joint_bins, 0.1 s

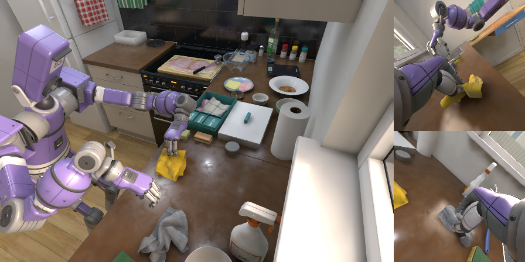R joints 104 40 -44 92 52 -89 30, 641 -210 133, 9 1 -100, 99 9 9, 29, tips 15 25 125, 21 69 125, 4 69 125, -13 69 122. L joints 102 20 -42 55 105 -86 -66, 613 39 71, -1 -38 -93, 7 92 -38, 0, tips 12 -38 125, 21 -50 125, 3 -50 126, -12 -47 121. Torso joints 370. Base. Camera 934 -534 754, -25 71 -66, 96 29 -5

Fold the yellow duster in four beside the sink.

128 128 128 128 128 128 128 76 128 128 128 128 128 128 128 128 128 128 128 128 126 130 129 126 128 127 124 0 128 128 128 128 128 128 128 128 128 128 128 128 128 128 128 128
